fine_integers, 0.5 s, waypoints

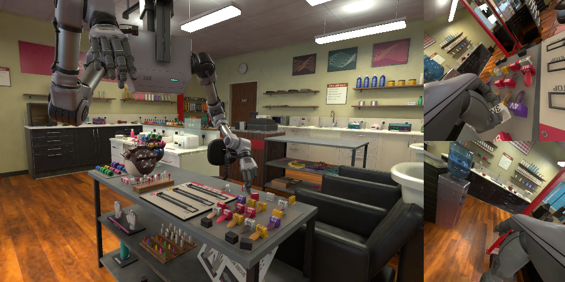R 541 -209 504, 6 12 -99, 100 3 7, 96, tips 15 -12 123, 26 105 124, 5 106 125, -16 106 122, -40 102 103. L 257 358 85, 20 2 -98, -88 44 -17, 11, tips 15 -33 124, 22 -59 126, 5 -60 125, -12 -42 56, -28 -39 51. Base. Camera 1115 -271 431, -88 45 -13, 45 89 1
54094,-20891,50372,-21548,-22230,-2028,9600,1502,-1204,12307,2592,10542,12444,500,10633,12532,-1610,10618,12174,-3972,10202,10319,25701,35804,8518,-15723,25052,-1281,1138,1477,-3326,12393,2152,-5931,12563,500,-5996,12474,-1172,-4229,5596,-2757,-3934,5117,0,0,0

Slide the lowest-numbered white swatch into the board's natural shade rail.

54103,-20887,50382,-21552,-22232,-2035,9600,1499,-1201,12307,2592,10539,12445,500,10631,12533,-1610,10615,12175,-3972,10200,10320,19544,28394,7759,-6527,28740,-3021,0,1709,-5211,11733,2057,-4783,12166,500,-5074,12081,-1161,-4233,5588,-2724,-3903,5194,-20,3,0
